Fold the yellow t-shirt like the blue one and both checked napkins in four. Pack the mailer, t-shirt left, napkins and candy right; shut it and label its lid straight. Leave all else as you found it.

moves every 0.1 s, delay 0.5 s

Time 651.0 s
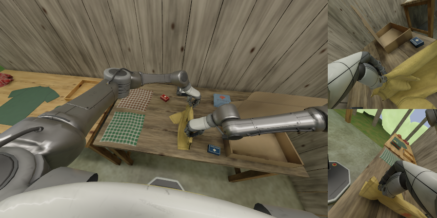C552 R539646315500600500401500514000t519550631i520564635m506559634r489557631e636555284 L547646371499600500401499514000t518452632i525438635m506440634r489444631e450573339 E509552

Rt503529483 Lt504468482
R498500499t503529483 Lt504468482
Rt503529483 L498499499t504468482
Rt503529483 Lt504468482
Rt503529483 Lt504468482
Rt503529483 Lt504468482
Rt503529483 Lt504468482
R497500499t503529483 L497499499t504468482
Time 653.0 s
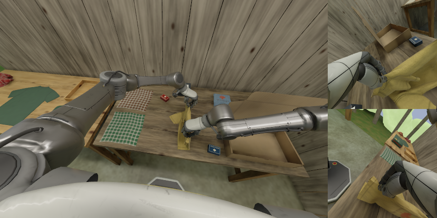C552 R535648315504600499401504515000t519550631i520564635m506559634r489557631e633560287 L543648372504600500401504514000t518452632i525438635m506440634r489444631e444576338 E509552

R489506500500500497500t503529483 L489507500500500497500t504468482
R489507500500500496500t503529483e485505514 L489508500499500497500t504468482
R488509501500500496500t503529483 L488508501499500496500t504468482
R488510501500500496500t503529483 L487510501500500496500t504468482
R488511500499500496500t503529483 L488511501500500496500t504468482
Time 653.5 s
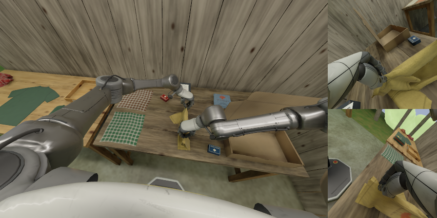C552 R530652316508600499401508515000t519550631i520564635m506559634r489557631e628565291 L538651372508600499401508514000t518452632i525438635m506440634r489444631e439580337 E509552

R488512500499500496500t503529483 L488512500499500496500t504468482
R488512500500500496500t503529483 L488512500499500495500t504468482
R488512501500500495500t503529483 L488511501500500495500t504468482
R487511500500500495500t503529483 L488512501500500496500t504468482
R488510501500500496500t503529483 L488511500500500496500t504468482m499511495
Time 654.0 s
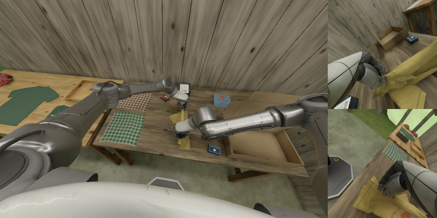C552 R525656317515599498402515515000t519550631i520564635m506559634r489557631e621569298 L533656373515599498402515514000t518452632i525438635m506440634r489444631e433587334 E509552

R488510500500500496500t503529483 L489510500500500495500t504468482
R489509500500500495500t503529483 L489509500499500495500t504468482
R489509500500500495500t503529483 L488509500499500496500t504468482i496524489
R489508501499500496500t503529483 L489508500500500496500t504468482
R489508500499500496500t503529483 L489508501500500496500t504468482
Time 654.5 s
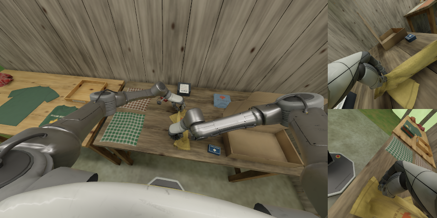C552 R519663318523597497404523514000t519550631i520564635m506559634r489557631e611574304 L527663374523597497404523514000t518452632i525438635m506440634r489444631e429595329 E509552

R490507500500500496500t503529483 L490507500499500496500t504468482
R491506500500500496500t503529483 L491507500499500496500t504468482
R491506500500500496500t503529483 L492506500500499496500t504468482
R492505500500500497500t503529483 L492505500500499497500t504468482
R493504500500500498500t503529483 L493503500500500498500t504468482
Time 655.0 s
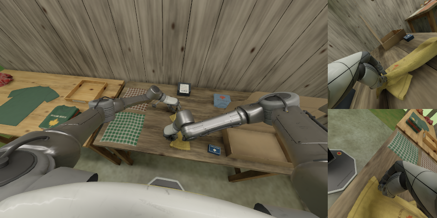C552 R513668318531595495406532514000t519550631i520564635m506559634r489557631e601578309 L521668375531595496406531514000t518452632i524437636m505441634r489444631e427602325 E509552

R494504500500500498500t503529483 L494504499500500498500t504468482
R495503500t503529483 L494503499t504468482
R495502500500500499500t503529483 L495502500500500499500t504468482
R495502500500500499500t503529483 L496501500t504468482
R496502499500500499500t503529483 L496502500500500499500t504468482
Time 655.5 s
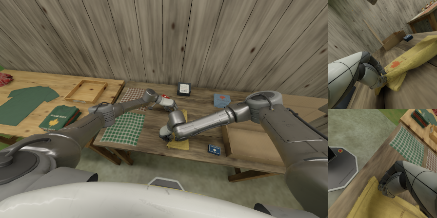C552 R508672319538592495409539514000t519550631i520564635m506559634r489557631e592580312 L516672375538592495409538513000t518452632i523437636m505441634r489444631e426607321 E509552

R497501499t503529483 L496501500500500499500t504468482
R497501499500500499500t503529483 L497500499t504468482
Rt503529483 Lt504468482
Rt503529483 L499500498500500500500t504468482
Rt503529483 Lt504468482
